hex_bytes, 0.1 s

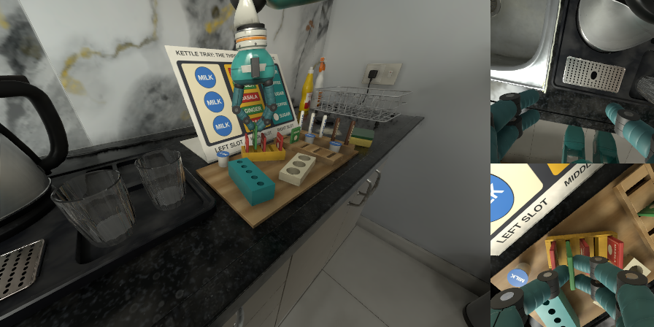R 24 114 388, 8 100 1, 99 -8 8, 1, tips 0 -10 145, 12 8 147, -12 8 147. L -350 -5 20, 0 100 1, 66 -1 75, 70, tips 0 44 146, 12 -42 147, -12 -42 147. Base. Head -38 30. Camera 214, 0 50 87, 100 0 0

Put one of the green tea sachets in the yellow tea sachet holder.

7FF7FC8278067F2804FFF800800800800800800800800800800800800800800800717800800800800800800800800800800800800800800
